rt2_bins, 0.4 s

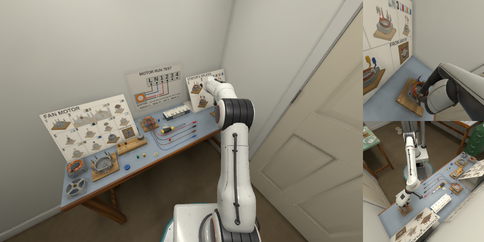R 808 -168 81, 2 -6 -100, 48 -88 7, 0, tips 22 52 176, 23 80 178, 9 63 89, -15 61 79, -31 60 72. Base. Head -1 42. Camera 25 154 665, 74 -2 -67, -2 -100 0

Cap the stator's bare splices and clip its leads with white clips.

0 128 128 122 128 128 128 255 127 127 128 128 128 128 128 128 128 128 128 128 128 128 128 128 128 128 128 128
